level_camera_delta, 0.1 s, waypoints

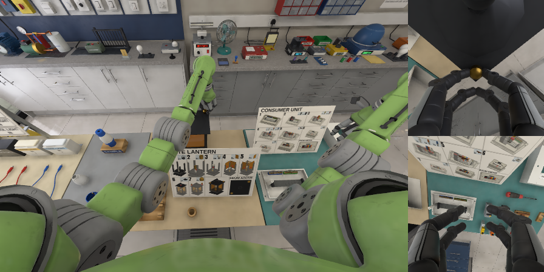R 587 478 323, -1 100 0, 97 0 23, 39, tips 18 -27 147, 18 28 146, -18 28 146, -18 -28 146. L 17 551 553, 7 99 8, -74 0 68, 16, tips 20 16 146, 18 -16 146, -18 -6 142, -18 5 142. Base. Head -2 56. Camera 790, 0 83 55, 100 0 0

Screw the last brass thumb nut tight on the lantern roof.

R500500500500499499501m500500500r500501500 L502499497500528500485t499483492i500526488m500512494r500488494 B500500500 E501498
